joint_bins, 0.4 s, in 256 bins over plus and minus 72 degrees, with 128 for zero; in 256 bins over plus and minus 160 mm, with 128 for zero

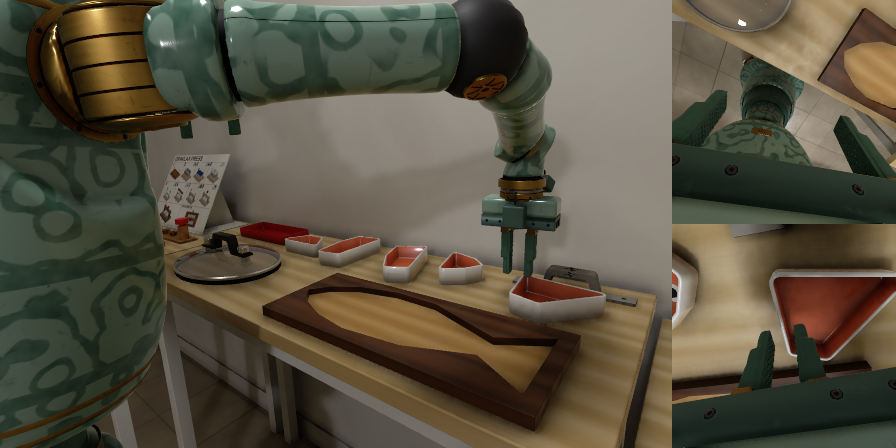R joints 102 59 -123 63 129 -80 32, 505 -529 68, -1 0 -100, -17 -99 0, 22. L joints 130 10 -96 102 155 -102 120, 348 -19 331, 0 0 -100, 0 -100 0, 110. Torso joints 358. Base. Camera -186 -567 309, 85 47 -23, 47 -88 -7

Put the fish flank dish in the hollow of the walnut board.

122 126 129 124 127 133 125 50 128 128 128 128 128 128 128 255 128 128 128 128
